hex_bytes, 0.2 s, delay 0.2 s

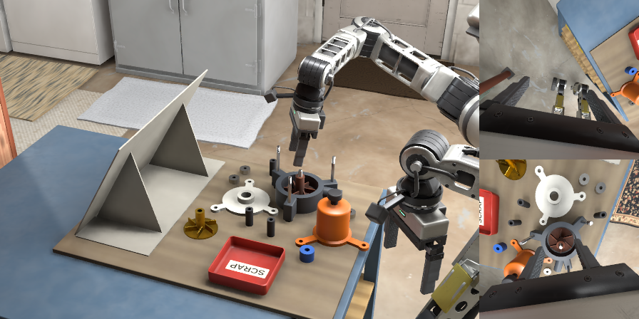R 120 814 1348, -17 99 -1, -8 0 100, 58. L 268 730 856, 0 100 0, -31 0 95, 110. Base. Camera 963, -1 52 85, 100 1 0

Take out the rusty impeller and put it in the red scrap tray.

7EF7FF83B7F87F5813784800800800800800800000800800800
